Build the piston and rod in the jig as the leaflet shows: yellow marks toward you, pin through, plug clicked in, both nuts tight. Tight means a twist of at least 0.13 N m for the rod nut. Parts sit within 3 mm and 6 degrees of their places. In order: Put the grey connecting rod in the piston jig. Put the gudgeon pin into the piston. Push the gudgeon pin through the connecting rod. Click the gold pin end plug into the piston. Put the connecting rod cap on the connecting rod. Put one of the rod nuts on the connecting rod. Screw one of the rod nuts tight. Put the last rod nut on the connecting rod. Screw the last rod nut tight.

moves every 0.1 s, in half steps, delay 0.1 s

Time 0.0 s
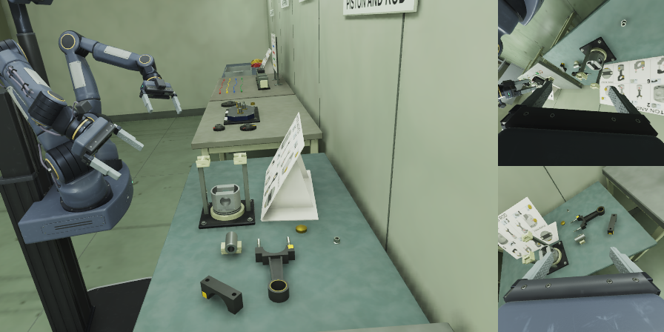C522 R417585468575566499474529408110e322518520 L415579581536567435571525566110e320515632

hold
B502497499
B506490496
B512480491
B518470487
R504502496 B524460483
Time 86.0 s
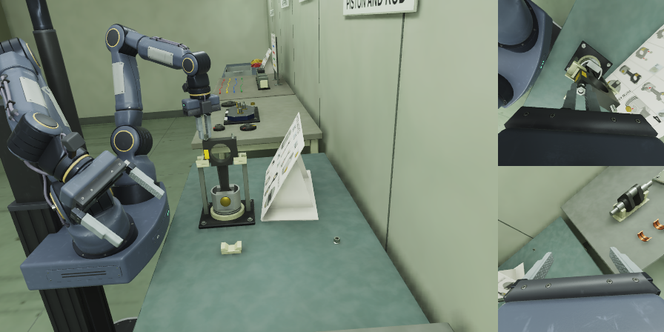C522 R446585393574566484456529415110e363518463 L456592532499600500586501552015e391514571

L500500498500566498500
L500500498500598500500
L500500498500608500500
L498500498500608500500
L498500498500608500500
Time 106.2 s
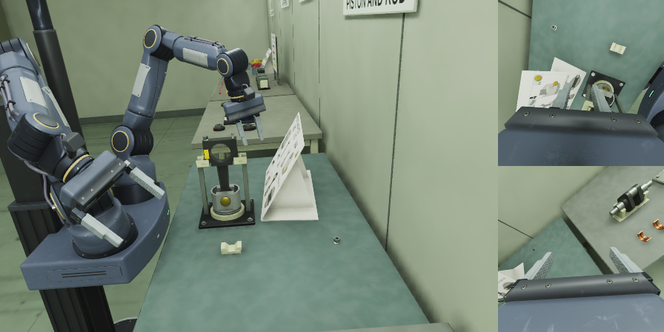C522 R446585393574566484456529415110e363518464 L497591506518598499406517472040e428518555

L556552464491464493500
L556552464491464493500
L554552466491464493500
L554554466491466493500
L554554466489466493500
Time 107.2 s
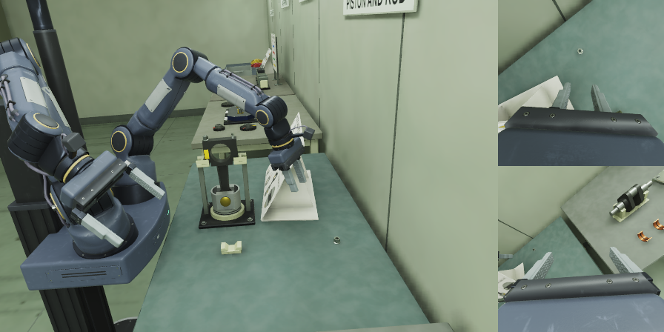C522 R446585393574566484456529415110e363518464 L528621487530595499446516417040e452535531

L547564479487466492500
L544570483487466492500
L541572491487466492500
L537572494485466492500
L534570500487470492500e526554485
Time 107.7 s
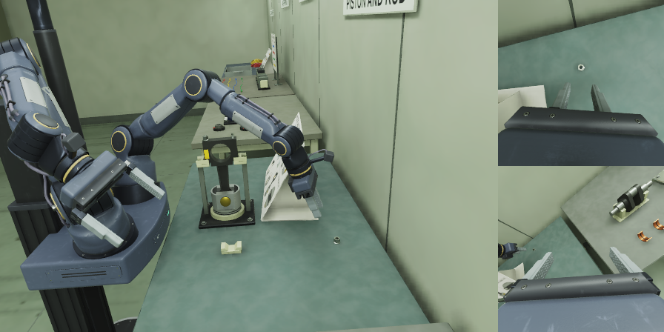C522 R446585393574566484456529415110e363518464 L541640481536593499477508403040e461550520

L528564501489474495500
L516536502492486497500
L504512502
L498498502500500498500
L498498500
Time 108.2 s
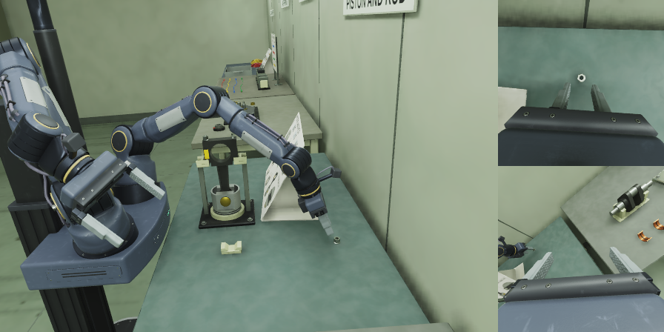C522 R446585393574566484456529415110e363518463 L547653481539592498495500400040e465560517

hold
L500500500
L508514501
L516528500498498500500
L518536498
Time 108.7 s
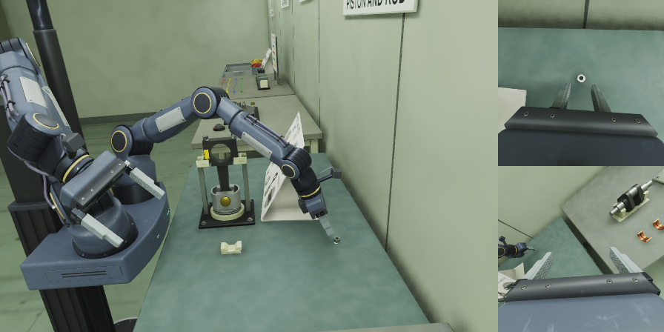C522 R446585393574566484456529415110e363518463 L548654481540592498495500400040e466561517

L516534500
L510526501
L508518501
L504508500
L500502500
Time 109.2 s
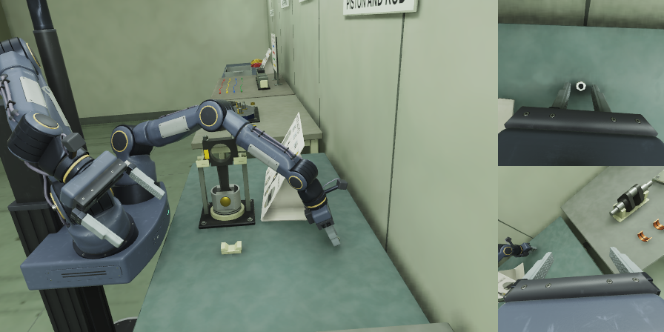C522 R446585393574566484456529415110e363518463 L552662480540592498496500400040e469570516

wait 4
L498498502
hold
hold
L498498502500500500460
hold
hold
hold
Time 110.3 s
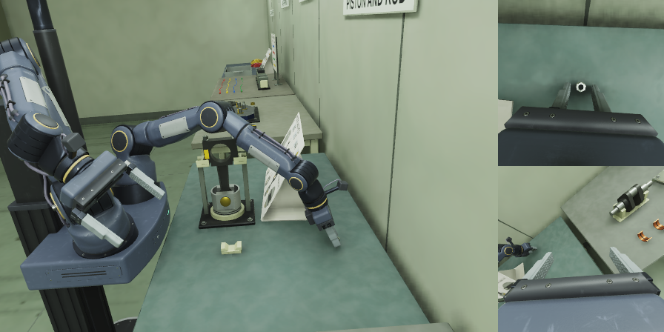C522 R446585393574566484456529415110e363518463 L552663480540592498496500400036e469571515

hold
hold
hold
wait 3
L498470502
L498438502
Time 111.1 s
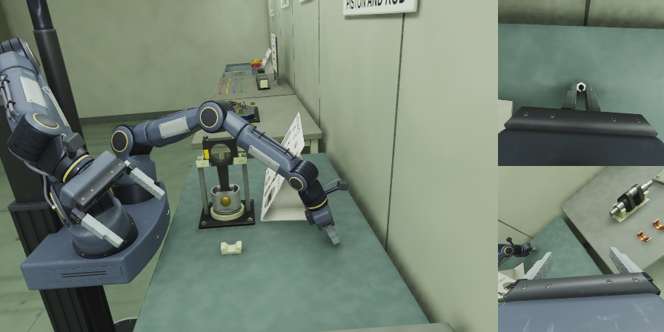C522 R446585393574566484456529415110e363518463 L552662480540592498496500400015e469571515

L498410500
L496400502
L491396507
L482394514500498500500
L467396522
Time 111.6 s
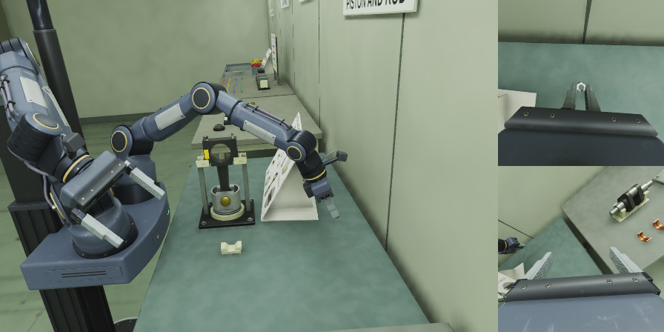C522 R446585393574566484456529415110e363518463 L551638481540592498496500400015e465557519

L454404531
L445410538500498500500
L439414543
L436422547502498502500
L434424549
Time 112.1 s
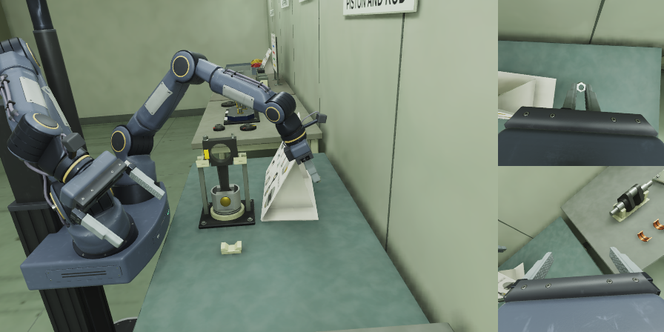C522 R446585393574566484456529415110e363518463 L538613490541591498497499400015e452535528

L430428548
L428426550500498500500
L430430548
L430430550500498502500
L428430552
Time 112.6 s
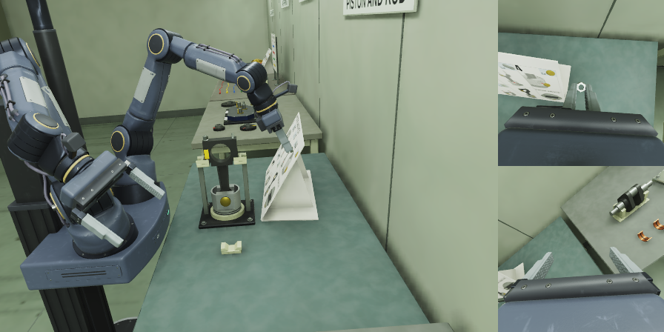C522 R446585393574566484456529415110e363518463 L519594503540592499499500400015e434520541

L426432552502498502500
L426434552
L426436550
L426438552500498500500
L423440554
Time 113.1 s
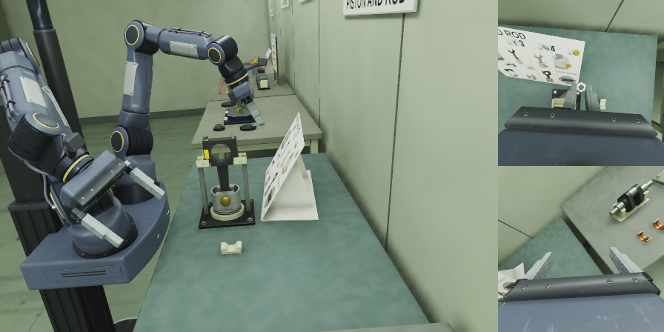C522 R446585393574566484456529415110e363518463 L500576517540592500500500400015e413512556

L421444555
L421456555502498502500
L428496550
L443538540
L465568524500498500500
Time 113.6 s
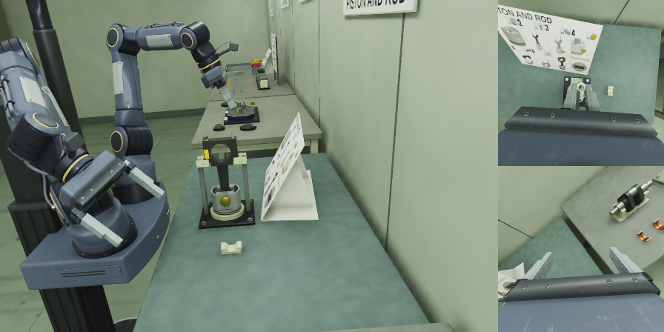C522 R446585393574566484456529415110e363518463 L480569531540592501501500400015e392513570

L489576509
L498568502
L500552500
L498528500
hold
